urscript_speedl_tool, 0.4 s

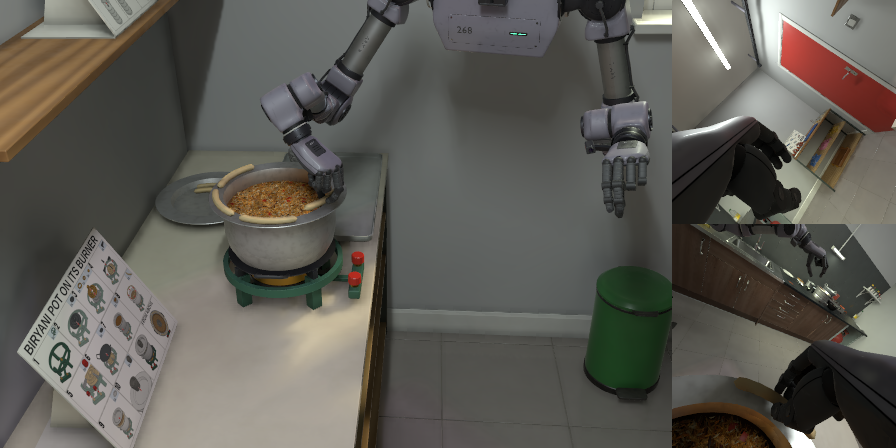R -50 828 1533, -1 100 -1, 82 0 -58, 10, tips 15 34 124, 22 59 125, 5 59 125, -12 41 61, -27 39 55. L 488 721 1253, -8 75 -66, 46 61 64, 34, tips 15 -23 124, 23 -71 126, 5 -72 126, -11 -40 66, -27 -38 59. Base. Camera 1122, -2 51 86, 100 4 0

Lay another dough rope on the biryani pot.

speedl(in_tool([-0.001, 0.004, 0.039, 0.00, 0.01, -0.01]), a=5) # right
rq_move(231) # right
set_thumb([-0.001, -0.012, 0.002]) # right
set_index([0.000, 0.005, 0.001]) # right
set_middle([0.000, 0.005, 0.002]) # right
set_ring([0.000, 0.000, 0.000]) # right
set_little([0.000, 0.000, 0.000]) # right
speedl(in_tool([0.000, 0.000, 0.000, 0.00, 0.00, 0.00]), a=5) # left
rq_move(165) # left
set_thumb([0.000, 0.000, 0.000]) # left
set_index([0.000, 0.000, 0.000]) # left
set_middle([0.000, 0.000, 0.000]) # left
set_ring([0.000, 0.000, 0.000]) # left
set_little([0.000, 0.000, 0.000]) # left
set_base([0.000, 0.000, 0.000])
